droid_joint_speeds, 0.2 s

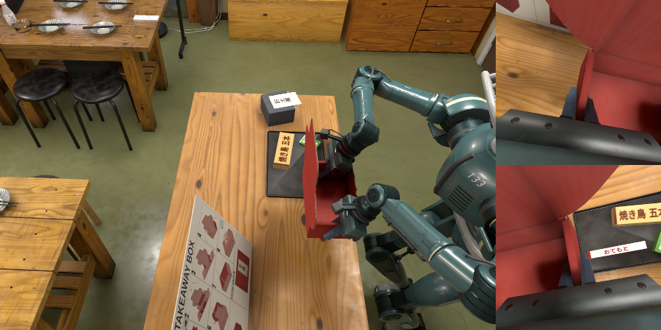R joints 96 32 -83 111 -111 92 -101, 492 -86 992, 49 -1 -87, -2 -100 0, 9. L joints 125 37 -117 116 -97 66 -102, 493 134 993, 50 -1 -87, -2 -100 0, 9. Torso joints 326. Base. Camera 709 678 1940, 1 -64 -77, -100 -1 0

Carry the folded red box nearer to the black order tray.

[0.00, -0.01, 0.00, 0.00, 0.00, 0.01, 0.01, 0.95, 0.00, 0.01, 0.00, 0.01, 0.00, 0.00, 0.00, 0.95, 0.000, 0.008, 0.129, 0.00]
